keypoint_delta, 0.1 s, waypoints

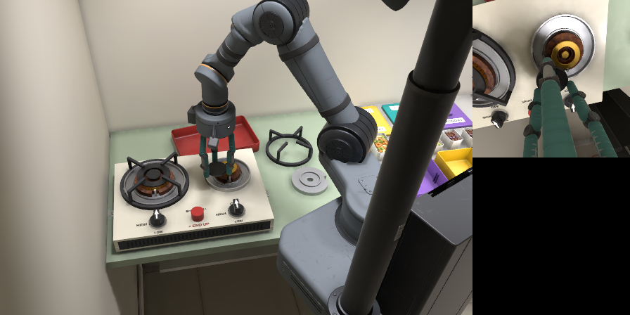R -46 858 910, 0 100 0, 76 0 65, 56. Base. Camera 987, 1 67 74, 100 -1 0

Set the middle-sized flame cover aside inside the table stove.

R463513453507501507493500496 B499500500
